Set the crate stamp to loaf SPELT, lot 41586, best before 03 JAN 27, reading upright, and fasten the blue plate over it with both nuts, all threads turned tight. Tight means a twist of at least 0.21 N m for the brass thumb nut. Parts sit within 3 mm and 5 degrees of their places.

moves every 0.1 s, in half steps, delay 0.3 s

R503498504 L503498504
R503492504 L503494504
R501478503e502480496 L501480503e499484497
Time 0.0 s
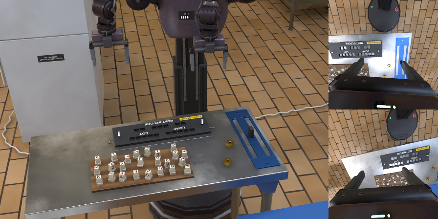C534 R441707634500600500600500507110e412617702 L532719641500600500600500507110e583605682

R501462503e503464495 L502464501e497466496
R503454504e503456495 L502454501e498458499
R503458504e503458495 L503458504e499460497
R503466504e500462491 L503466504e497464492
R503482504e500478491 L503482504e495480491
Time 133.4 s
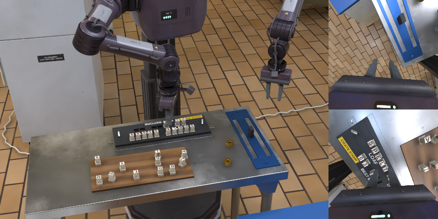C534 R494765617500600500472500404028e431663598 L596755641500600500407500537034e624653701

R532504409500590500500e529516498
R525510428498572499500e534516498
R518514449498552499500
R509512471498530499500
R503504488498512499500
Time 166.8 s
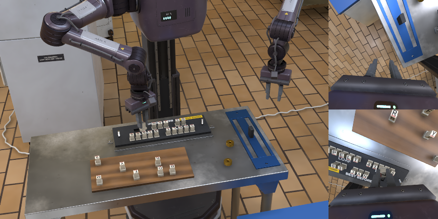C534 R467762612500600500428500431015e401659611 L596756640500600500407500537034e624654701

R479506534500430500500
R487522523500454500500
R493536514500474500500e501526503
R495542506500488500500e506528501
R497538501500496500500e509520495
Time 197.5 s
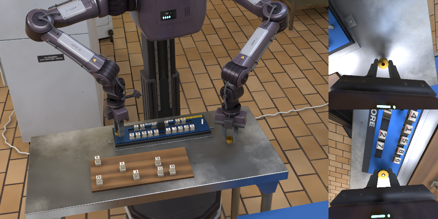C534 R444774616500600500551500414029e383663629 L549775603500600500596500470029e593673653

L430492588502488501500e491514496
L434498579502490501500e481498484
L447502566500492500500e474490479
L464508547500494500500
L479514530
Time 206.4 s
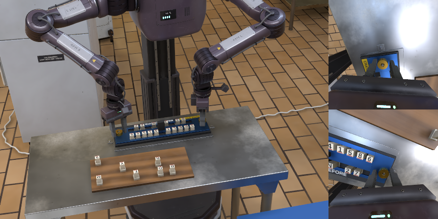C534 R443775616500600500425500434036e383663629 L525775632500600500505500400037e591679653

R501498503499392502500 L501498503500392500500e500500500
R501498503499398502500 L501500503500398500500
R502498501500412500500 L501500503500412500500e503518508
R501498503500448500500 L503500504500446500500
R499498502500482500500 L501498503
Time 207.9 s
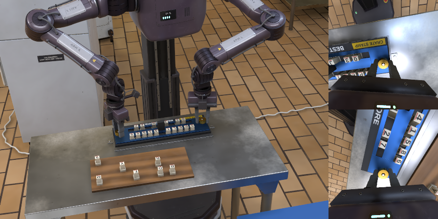C534 R443775616500600500558500418029e383663629 L525775632500600500600500495029e591682654

R501498503500538500500 L501500503500538500500
R502498501500568500500 L501500503499568502500
R502498501500594500500 L501500503499594502500e495472487
R502498501500606500500 L501500503498606499500
R502498501500608500500 L502500501498608499500
R502498501500610500500 L504500502500606500500
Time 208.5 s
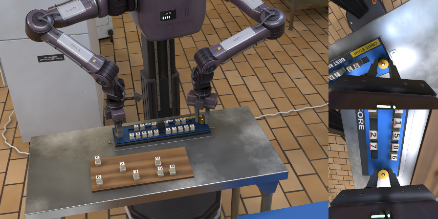C534 R443775616500600500522500402029e383663629 L525775632500600500591500458029e591680654

R500498500500610500500e502498496 L504500502498608499500e487470485
R500498500500608500500 L504500502498608499500
R500498500500608500500 L504500502498608499500e485464484
R500498500500610500500 L504500500498608499500
R500498500500610500500 L503500499498608499500
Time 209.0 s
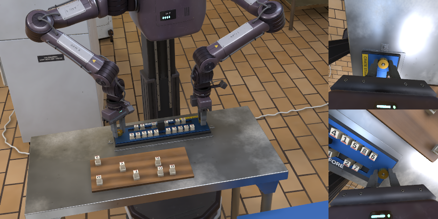C534 R443775616500600500427500431029e383664629 L525775632500600500510500401029e589672650

R500498500500610500500 L503500499498608499500e478468485
R500498500498610499500 L503500499498608499500
R499498502498608499500 L503500499498606499500
R499498502500608500500 L503500499498608499500e486480491
R499498502500608500500e501498498 L501500498497608501500e493490497
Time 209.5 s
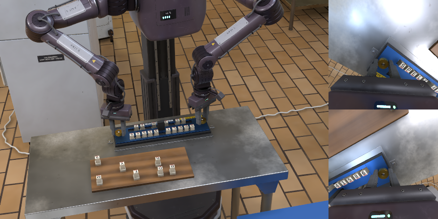C534 R443775616500600500404500528029e383664630 L525775632500600500420500440029e585663646

R499498502500608500500 L501500498497608501500e500498500
R499498502500608500500 L501500498497606501500e501500498
R499498502500610500500 L501500498500606500500e496498498
R499498502500610500500 L501500498500608500500e500502500
R499498502500608500500 L501500498497608501500e499500497
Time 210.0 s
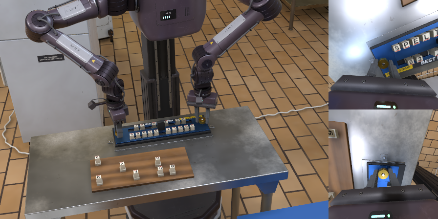C534 R443775616500600500476500597029e382664630 L525775632500600500408500538029e582658644

R501498503500608500500 L499500497497608501500e499500497
R501498503500610500500 L498500499500608500500e501504498
R501498503500610500500 L498500499499606502500e498498499
R501498503500608500500 L498500499499606502500e501502498
R501498503500602500500 L500500500500602500500
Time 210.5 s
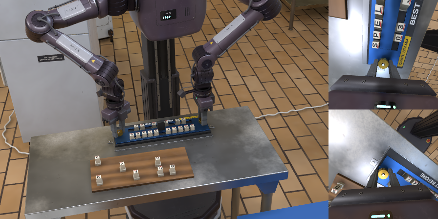C534 R443775616500600500572500570029e382665631 L526775632500600500485500599029e581657644

R501498503500588500510 L499500502499588502510
R501498503500554500508 L499500502497554501508
hold
L499500502500502500500
hold
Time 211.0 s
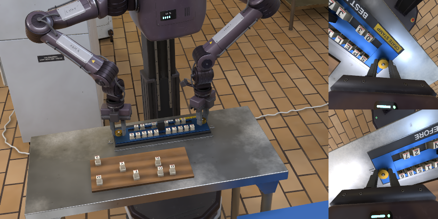C534 R443775616500600500599500486029e382665631 L526775632500600500568500573029e580655643

hold
R501498503500498500500 L501498503500496500500
R501498503500484500500 L501498503500484500500
R501498503500464500500 L501498503500464500500
R501500503500432500500 L501500503500434500500
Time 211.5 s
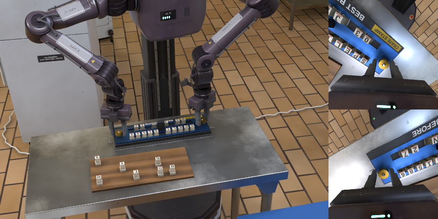C534 R443775616500600500599500483037e382665631 L525775632500600500571500571037e579654643

R501500503500406500500 L501500503500406500500
R501498503500394500500e505498494 L501500503500394500500
R501498503498390499500 L501498503498392499500
R502498501498392499500 L501498503498392499500
R500498504499392502500 L501500503499392502500
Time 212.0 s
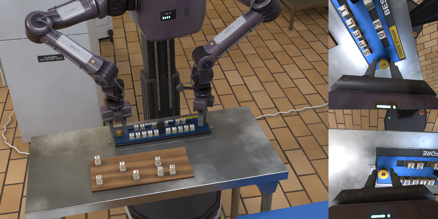C534 R443775616500600500591500541037e382666631 L525775632500600500519500598037e582659645

R501498503499392502500 L501500503499392502500
R502500501500392500500e504494491 L502500501500390500500
R502500501500392500500 L502500501500390500500
R499498502500392500500 L501498503500392500500
R500498504500390500500 L500498504500392500500
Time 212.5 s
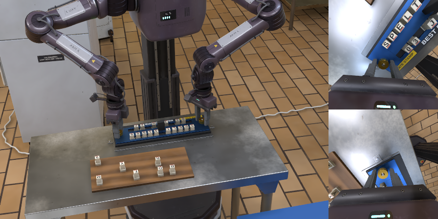C534 R443775616500600500511500599037e382665631 L525775632499600500425500566037e588669649

R501498503498392499500 L501498503500392500500
R501498503497392501500 L501500503500392500500
R501498503499392502500 L501500503500392500500e498502499
R501498503500392500500 L501500503500392500500
R500498500500390500500e503494493 L500498500500392500500e497496496
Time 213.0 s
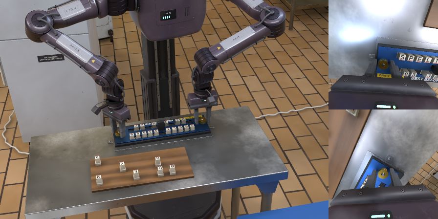C534 R443775616500600500420500560037e382664631 L525775632500600500405500468037e591678653

R501500503500390500500 L501500503500392500500e497496496
R502498501500392500500 L499498502500392500500e497494496
R501498503500392500500 L500498504500390500500e499506502
R501498503500392500500 L501498503500392500500e500502500
R500498504500392500500 L501500503500392500500e500502500
